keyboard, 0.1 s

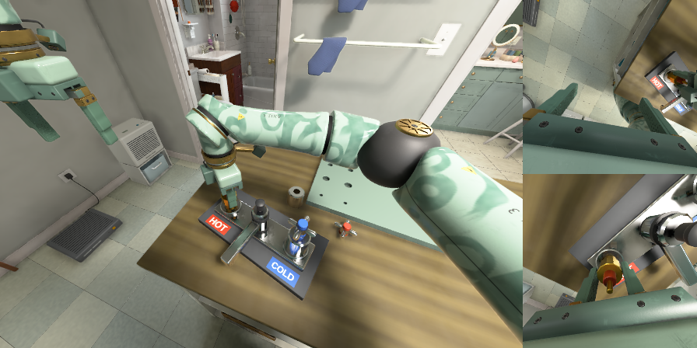R -85 355 293, 1 100 0, 46 0 -89, 40. L -339 169 285, 0 100 0, 100 0 -8, 110. Base. Camera 442, 0 69 73, 100 0 0

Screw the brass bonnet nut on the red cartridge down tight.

R> e12 x40
